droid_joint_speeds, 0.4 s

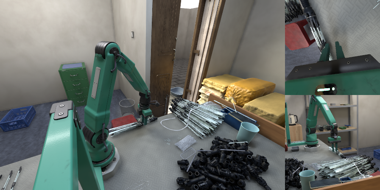R joints -25 15 130 35 25, 306 142 61, 0 0 -100, 0 -100 0, 20. Camera 19 -437 615, 37 80 -47, 91 -42 0

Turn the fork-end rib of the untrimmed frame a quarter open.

[-0.02, 0.03, 0.00, -0.02, 0.00, 0.82]
